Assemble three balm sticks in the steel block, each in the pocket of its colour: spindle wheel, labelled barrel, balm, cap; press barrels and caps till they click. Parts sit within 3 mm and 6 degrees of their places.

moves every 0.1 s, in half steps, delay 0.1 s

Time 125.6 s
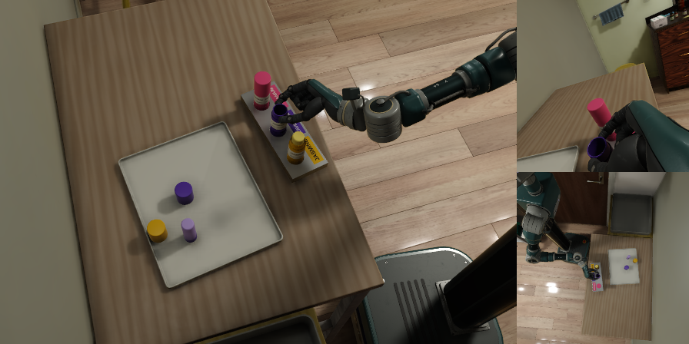C562 R517744416415550486484500599016t516525624i516568625m506545564r490543557l478541552e638706427

hold
hold
Rt501511498i501490498m500500501r500500501l501500501
R501502498t502522494i503480494m500500502l501499501
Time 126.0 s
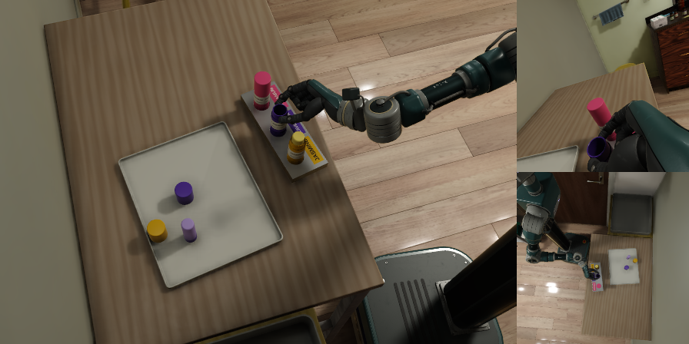C562 R517744416415550486484500599016t516525624i516568625m506545564r490543557l478542552e638706427

R502506496t503533487i505469487m500500501
R503512497t503535486i505466485m500500499r500500499l500500499e508506482
R504520495i506465485e513510473
R507528494m500500498r500501498e511510474
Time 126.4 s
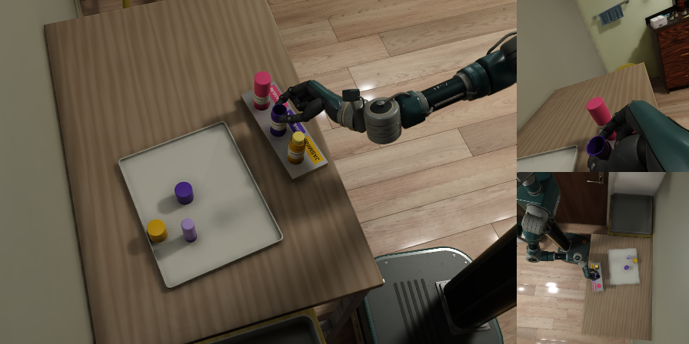C562 R517745416414550486484499599013t518528624i515567625m506545564r490542558l478541552e638707425

R507532494t500534486l500501499e508508482
R507536494t501534486
R504538491e505508483
R501532492e505508478
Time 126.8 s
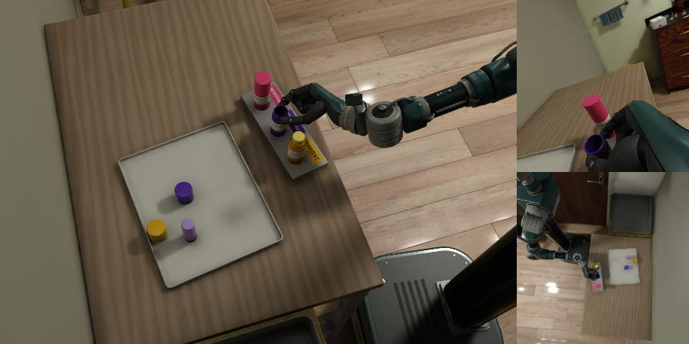C562 R518748416413548487484498599013t521528624i516567625m506545563r490543556l478542551e640708422

R502528494e508506480
R502524494e508506482
R500514496
R497504497
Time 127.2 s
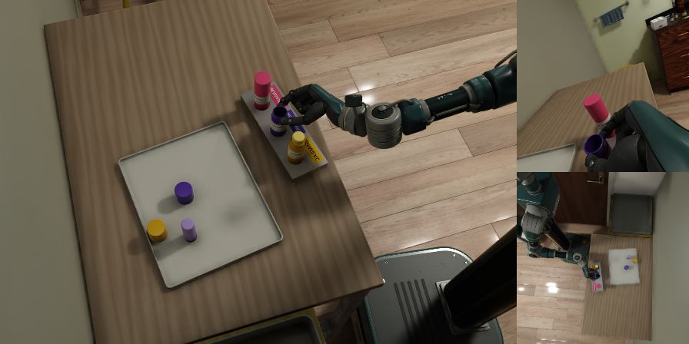C562 R518748416414549487484498599013t521528624i516567625m506545563r490543556l478542551e641710418

R499504497
R500506496
R500506496
hold
Rt500527490i505474490
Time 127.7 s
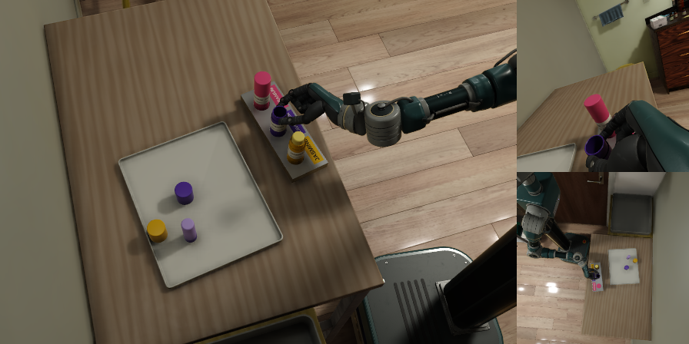C562 R518747416414550487484499599013t519527624i515567625m507545563r490543556l478542551e641710418

R500502496t500509498i502491498
R501496498t500499500i499500500
Ri498501500
Rt500499500i499501500
